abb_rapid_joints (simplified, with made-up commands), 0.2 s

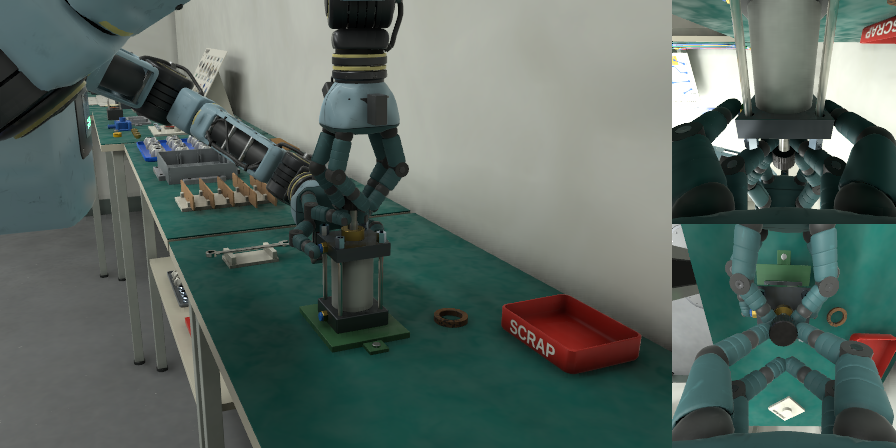R joints 126 21 -119 108 118 -68 70, 410 -46 167, 1 0 -100, 100 4 1, 20, tips 19 -18 131, 19 18 131, -19 7 127, -19 -4 127. L joints 63 50 -96 105 0 33 -32, 408 -22 120, 0 -100 -7, 100 0 0, 70, tips 18 39 131, 19 -47 131, -19 -10 131, -19 11 131. Torso joints 657. Base. Camera 120 -714 359, 35 89 -29, 93 -36 -1
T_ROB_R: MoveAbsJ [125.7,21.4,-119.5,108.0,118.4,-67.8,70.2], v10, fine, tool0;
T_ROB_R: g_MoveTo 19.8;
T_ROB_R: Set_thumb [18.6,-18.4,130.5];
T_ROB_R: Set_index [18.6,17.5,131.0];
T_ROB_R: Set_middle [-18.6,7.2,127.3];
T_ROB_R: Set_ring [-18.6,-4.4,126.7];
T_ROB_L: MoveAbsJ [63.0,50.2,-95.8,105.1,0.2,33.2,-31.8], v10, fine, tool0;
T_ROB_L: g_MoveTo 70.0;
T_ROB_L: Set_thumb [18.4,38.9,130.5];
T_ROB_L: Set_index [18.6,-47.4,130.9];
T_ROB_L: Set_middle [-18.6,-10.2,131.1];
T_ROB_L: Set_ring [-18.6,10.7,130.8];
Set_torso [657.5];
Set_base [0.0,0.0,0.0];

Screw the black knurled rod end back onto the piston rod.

T_ROB_R: MoveAbsJ [131.0,18.5,-124.1,110.1,123.7,-63.1,107.2], v150, fine, tool0;
T_ROB_R: g_MoveTo 4.7;
T_ROB_R: Set_thumb [18.6,-7.4,126.5];
T_ROB_R: Set_index [18.6,-2.5,123.0];
T_ROB_R: Set_middle [-18.6,0.2,124.3];
T_ROB_R: Set_ring [-18.6,1.6,123.7];
T_ROB_L: MoveAbsJ [62.8,50.3,-95.7,105.0,0.2,33.4,-32.0], v10, fine, tool0;
T_ROB_L: g_MoveTo 55.1;
T_ROB_L: Set_thumb [18.4,10.3,123.6];
T_ROB_L: Set_index [18.6,-4.4,121.2];
T_ROB_L: Set_middle [-18.6,23.0,109.9];
T_ROB_L: Set_ring [-18.6,-23.2,108.7];
Set_torso [658.3];
